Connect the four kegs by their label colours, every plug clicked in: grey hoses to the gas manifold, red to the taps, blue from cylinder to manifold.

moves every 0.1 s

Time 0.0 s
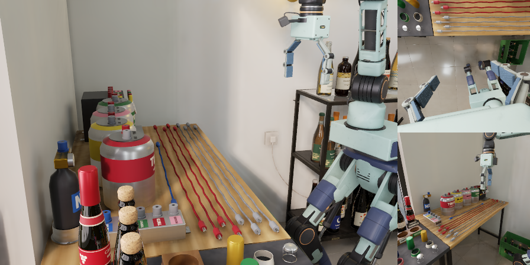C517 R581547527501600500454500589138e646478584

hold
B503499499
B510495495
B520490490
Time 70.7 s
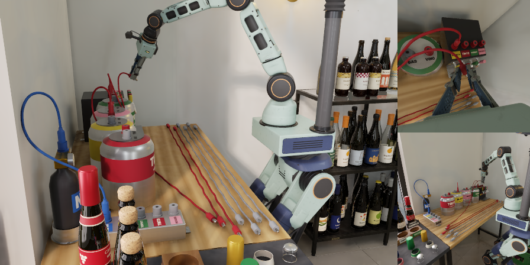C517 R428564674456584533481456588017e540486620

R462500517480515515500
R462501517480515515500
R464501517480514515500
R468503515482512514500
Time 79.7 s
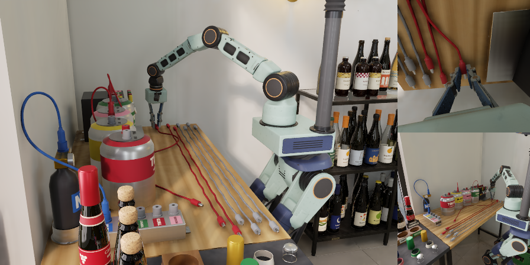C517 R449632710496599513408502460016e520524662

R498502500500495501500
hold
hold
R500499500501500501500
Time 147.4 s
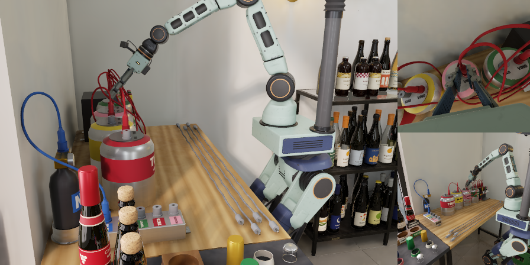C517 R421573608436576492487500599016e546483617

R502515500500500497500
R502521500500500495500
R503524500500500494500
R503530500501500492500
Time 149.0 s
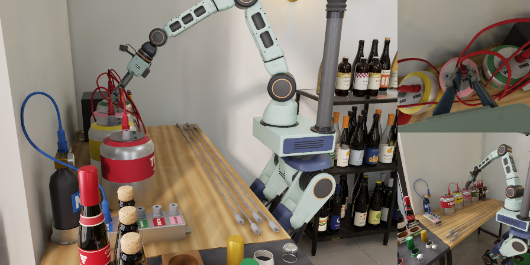C517 R421576608437578493487498599016e543484616

R502527500497500495500
R502527500497500494500
R501526500497500492500
R501526500498500491500
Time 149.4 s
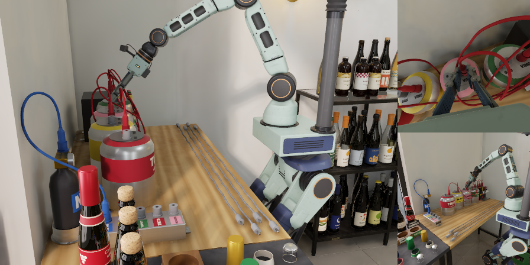C517 R421576608438578490487502599016e543485618

R501526500499500490500
R501526500501500492500
R502527499
R502527499501500494500
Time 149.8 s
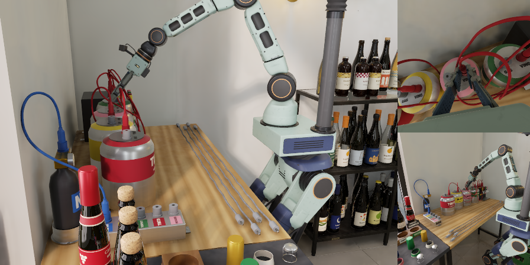C517 R421576608438578491487501599016e542485618

hold
hold
R501514500500500498500
R501503500500500502514
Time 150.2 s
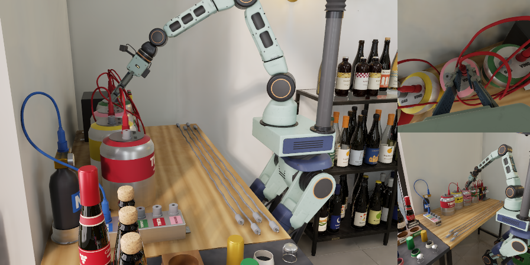C517 R421576608437577492487500599016e543484617

R501501500
R500500500500500500500
hold
hold
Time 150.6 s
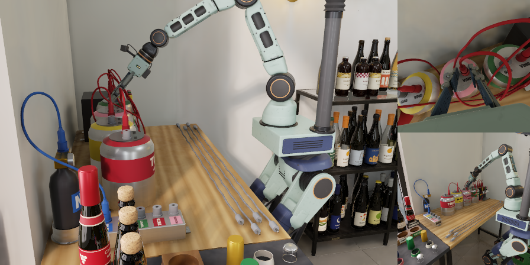C517 R421576608437577491487500599030e544484617

hold
R504499500
R510496501
R519491502499501499500
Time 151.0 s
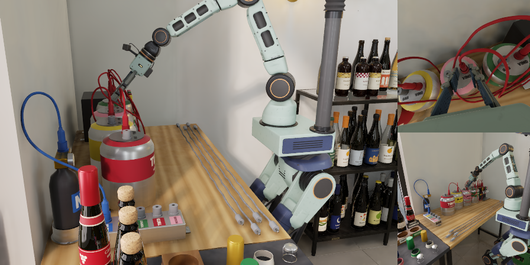C517 R424575608437577492487501599030e546483617

R527489501498502497500
R538490500494507492500
R546493497490512485500
R554497494486516479500
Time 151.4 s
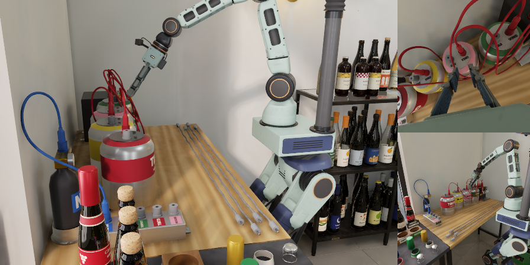C517 R442571608448585490502513599030e558479615

R558501492483520475500
R558505488482521473500
R556508482482521474500
R548512473482520475500
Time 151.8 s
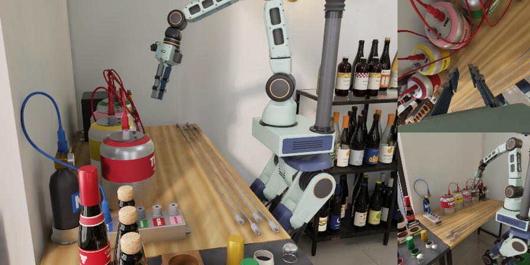C517 R465573603474594480535529589030e565477613

R541516463483518476500
R535521454484517477500
R531523449485516479500
R529524447486515480500
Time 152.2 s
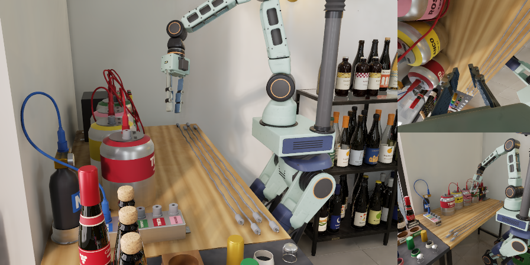C517 R481581584498592461567530568030e561478613

R529524447487514481500
R530524446488513483500
R530524447489512485500
R530524447490511487500e484505501
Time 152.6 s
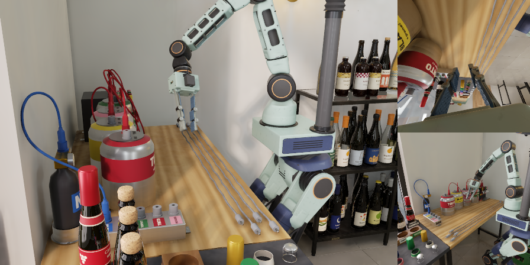C517 R496593557513581443587519546030e554480612

R530523447491510488500
R530523448492510489500
R530524447493509490500
R530523446493507492500
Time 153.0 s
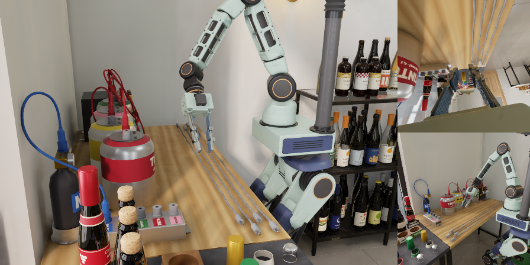C517 R509603534517572432595507531030e545483611

R530523446494506493500
R531523446495505494500
R530523447496504496500
R527525452497503498500
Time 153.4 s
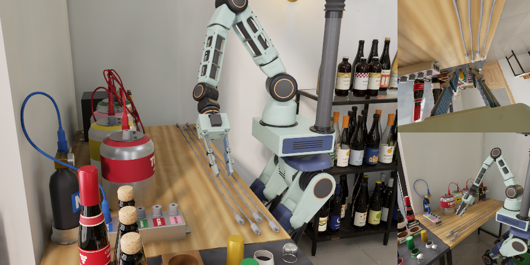C517 R523613511518565427597501524030e531491605

R523528460498502498500
R515529473
R508528484
R502521492
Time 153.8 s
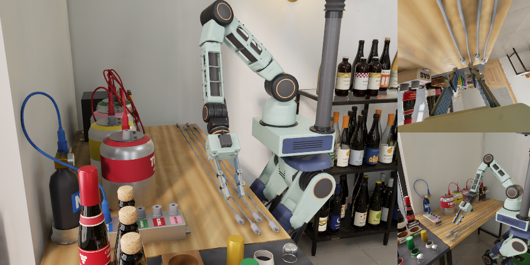C517 R529625500518564426597500523030e518503597

R501514496
R500506499
hold
hold
hold
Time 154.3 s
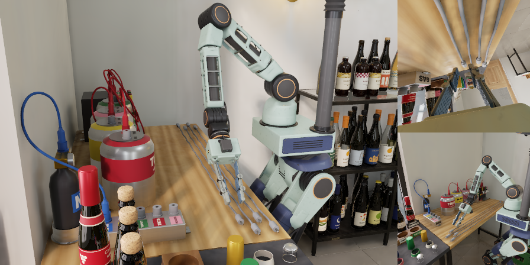C517 R529627500518564425597500523030e516505594

R501503492500501500500
R503505484500501500497
R503508479
R503509479
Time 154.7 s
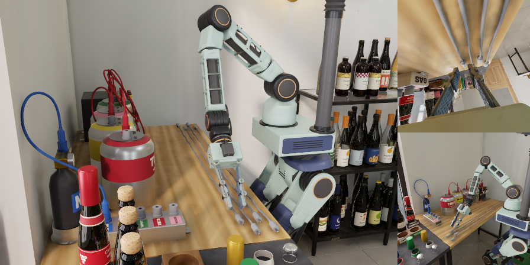C517 R530629494517564425597500522027e515508589

R501511484
R499513491
R498511496
R499508499
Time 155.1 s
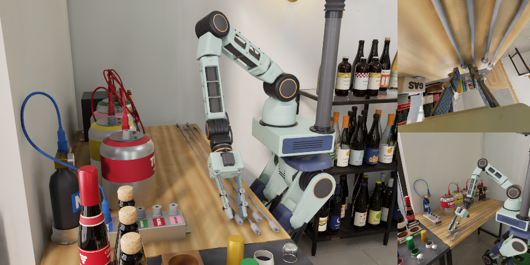C517 R530635489517564425597500522027e514512583

hold
R499502501
hold
R499502501501500500472
hold
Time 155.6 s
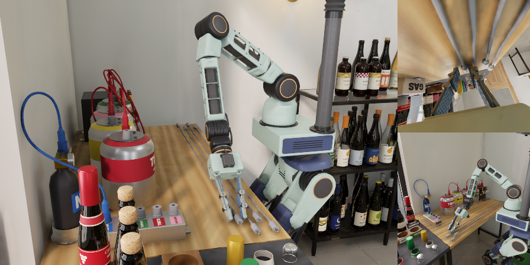C517 R529635489517564425597500522027e513513583

hold
R499502500
hold
hold
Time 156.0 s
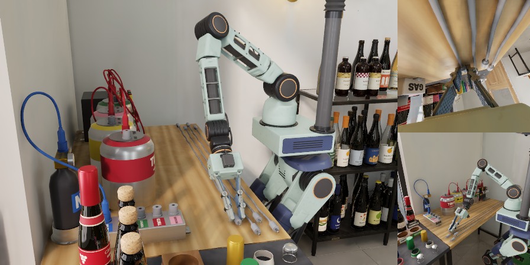C517 R530635489517564425597500523017e513513583

hold
hold
R499496500
R498489500
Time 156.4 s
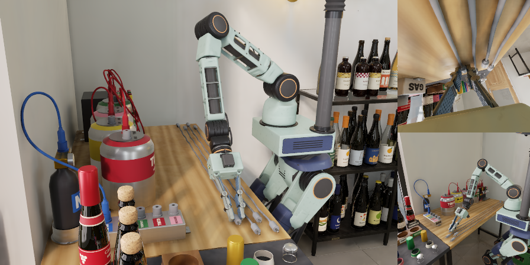C517 R529635489517564425597500522016e513512583

R496478500
R491472499500500501500e504486523
R482472497501499502500e498492528
R471474495502498504500e500493521
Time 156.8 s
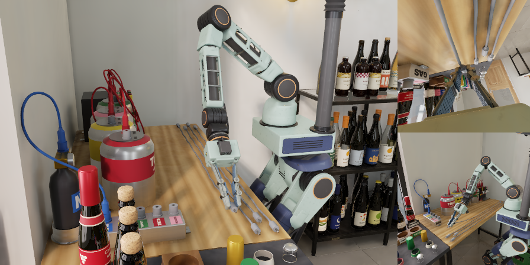C517 R525624488516566426597502523016e515507592

R463478494503498507500e513486501
R461481493504497509500
R461481492506496512500
R461481492508495514500
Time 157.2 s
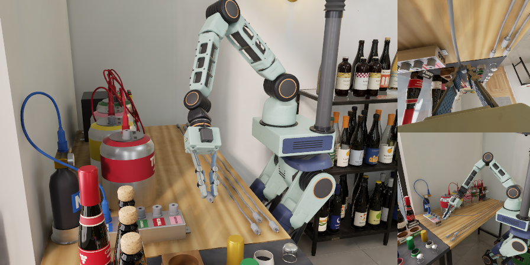C517 R508615485511572431595513528016e524499587

R461482493508493517500
R462485493509492520500
R463489494510490522500
R464492494512488523500
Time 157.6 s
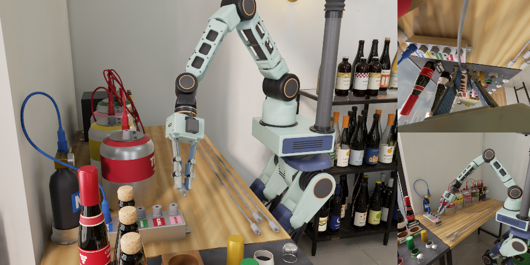C517 R491608482497582442583534543016e536496576

R465495494514486525500
R466496493515484525500
R467495492518481526500
R468496491522479526500
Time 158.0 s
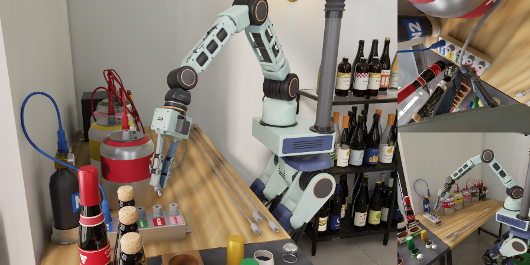C517 R475605479477588459553547571016e543499563

R469496488527478527500
R471498487530478527500
R474501486532480527500
R479505488529484525500
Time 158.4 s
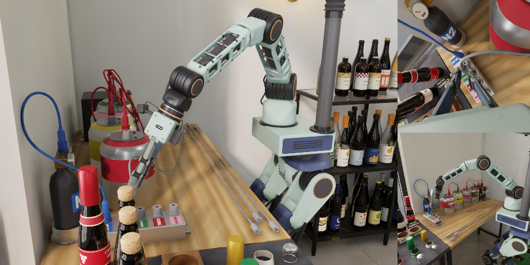C517 R462604474451586486510522597016e552512544

R486509491521489519500
R491511495513494512500
R494511499507497505500
R497508500
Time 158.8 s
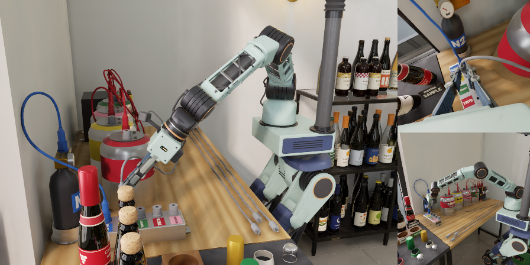C517 R457607471435576498497500600016e557523534

R499505501
hold
hold
hold
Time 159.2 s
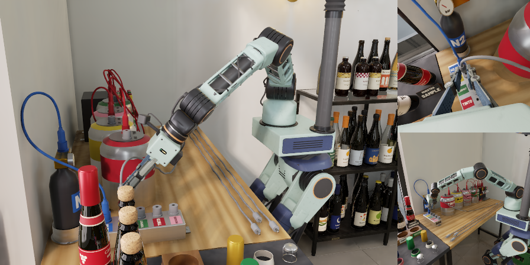C517 R457608471436577498497500600016e557524534

R501506500
R501511500
R501515500
R501514500
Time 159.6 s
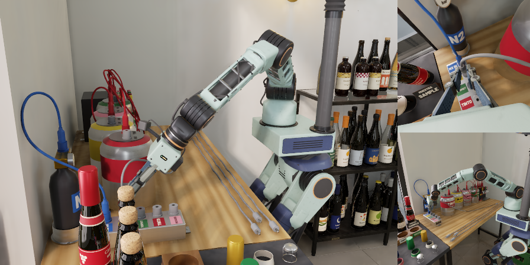C517 R457612471436577498497500600016e557526533

R501512500
R501510501
R501515500500500498500
R502522500501500496500
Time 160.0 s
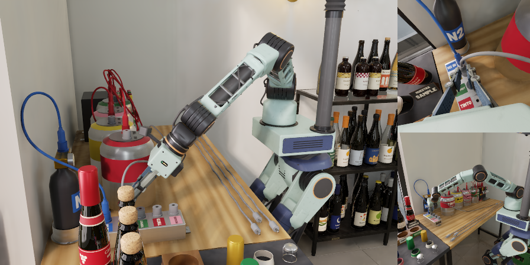C517 R457616471435576498497500600016e557528532

R503525500501500495500
R504530500500500494500
R504531500501500494500
hold
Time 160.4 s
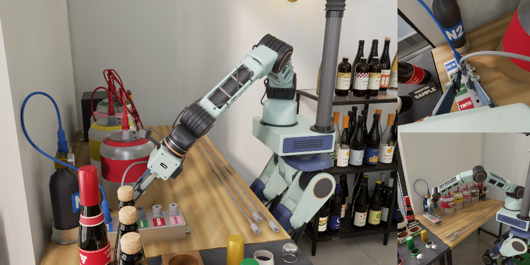C517 R457617471436577497497501600016e556529531

hold
R502514500501500497500
R500503500501500499514
R500501501501500500500
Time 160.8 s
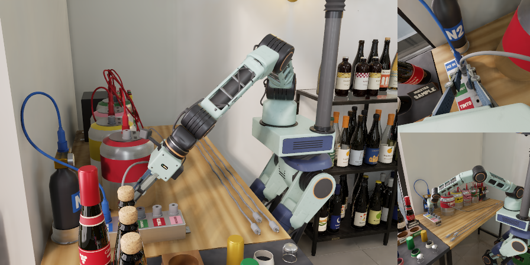C517 R457617471435576498497500600017e557529531

R500500501
hold
hold
hold
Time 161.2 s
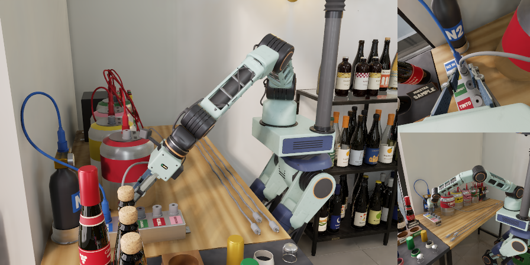C517 R457617472435576498497499600030e557528531

R504498499
R510495500
R520490501500500499500
R528486503501499499500
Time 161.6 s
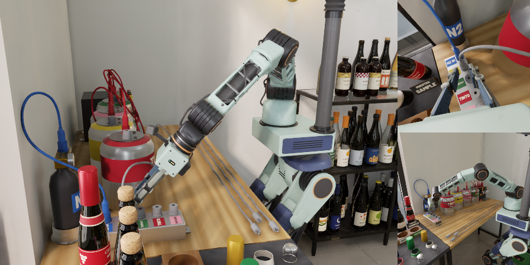C517 R464614472436577498497500600030e561525532

R537483506503497497500
R547481510506495494500
R554478514508493492500
R556479518510492491500
